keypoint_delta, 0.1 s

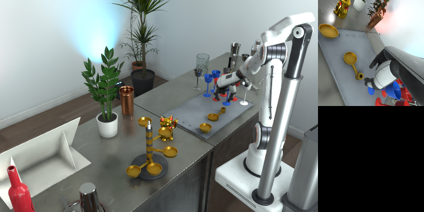R 404 1010 1719, 4 98 18, -97 -1 25, 25, tips 21 34 177, 22 99 179, 9 61 105, -14 57 94, -31 55 84. Base. Camera 1115, 0 53 85, 100 0 0

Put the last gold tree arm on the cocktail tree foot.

R504523502496500505504500502t500499500i500499500m500500500r500501500l501500500 B500500500
